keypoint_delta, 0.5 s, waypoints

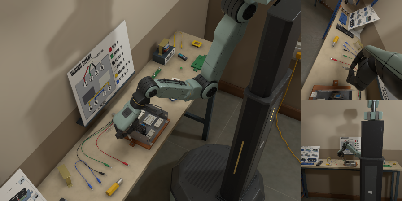R -103 1355 1072, -4 99 15, -80 5 -60, 0, tips 23 43 129, 25 64 131, 8 54 76, -14 52 68. Base. Camera 1472, 0 73 69, 100 0 0

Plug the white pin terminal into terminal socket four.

R537478530460474565458474570t501505497i501495497m500500500r500500500 B500500500
